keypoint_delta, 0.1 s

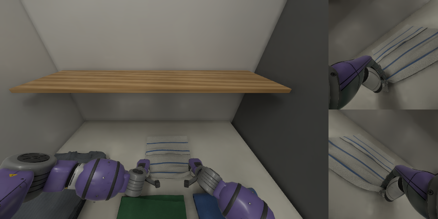R 150 632 305, 0 100 7, -2 -7 100, 0, tips 16 43 122, 19 59 125, 4 57 125, -13 53 122. L -95 631 300, 0 100 7, 3 7 -100, 0, tips 18 -44 121, 21 -59 125, 4 -57 123, -13 -55 122. Base. Head 0 34. Camera 1452, 0 56 83, 100 0 0

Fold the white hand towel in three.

R500482504500500502500500502t503523489i501482493m501493497r500501500 L500484506500500502500500502t501480490i499517494m500505498r500501500 B500500500 E500500
